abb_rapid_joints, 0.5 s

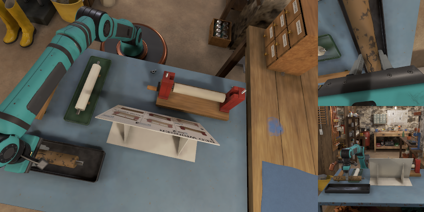R joints 1 37 47 0 96 84, 1004 -22 124, 0 0 -100, 100 8 0, 43. Camera 966 345 805, -38 0 -93, -25 96 10
MoveAbsJ [1.3,37.4,46.7,0.0,95.6,84.2], vmax, fine, tool0;
g_MoveTo 43.2;

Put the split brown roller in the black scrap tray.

MoveAbsJ [1.4,37.0,48.8,-0.2,93.8,84.2], vmax, fine, tool0;
g_MoveTo 33.2;
